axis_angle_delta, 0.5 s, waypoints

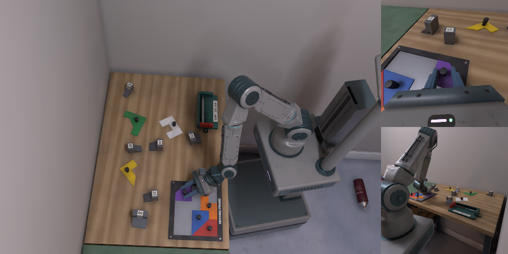R 560 150 21, 78 11 -62, 15 -99 1, 31. Base. Camera 767 687 1581, -16 -47 -87, -98 19 8

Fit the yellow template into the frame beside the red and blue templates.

position: 2.1 -1.0 4.9; rotation: 0.00 0.00 -1.00 6.2; gripper: 3.4
base: 0.0 0.0 0.0
